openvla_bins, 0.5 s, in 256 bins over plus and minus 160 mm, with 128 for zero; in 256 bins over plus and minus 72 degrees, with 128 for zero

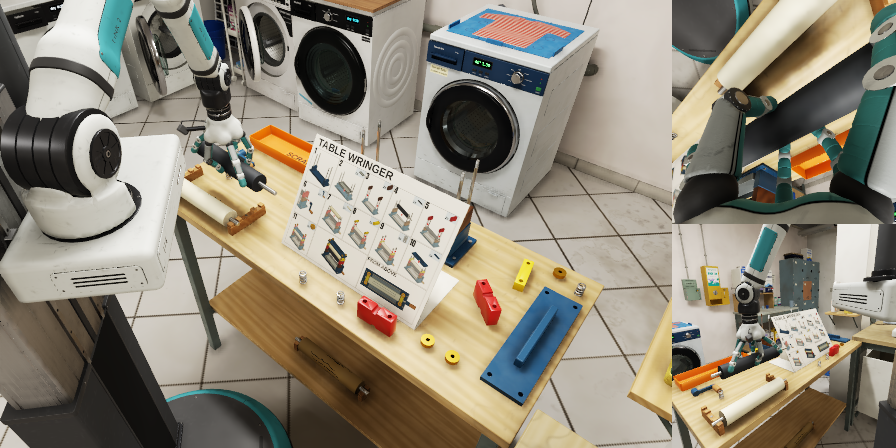R -288 -161 1294, 1 74 67, 71 -48 52, 57, tips 0 -27 146, 110 -36 130, 24 33 150, -24 34 150, -112 -36 129. Base. Camera 879, -1 -75 -67

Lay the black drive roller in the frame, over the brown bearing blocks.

194 106 43 128 134 133 68 128 128 128 128 128 128 128 128 128 128 128 128 128 128 128 128 128 128
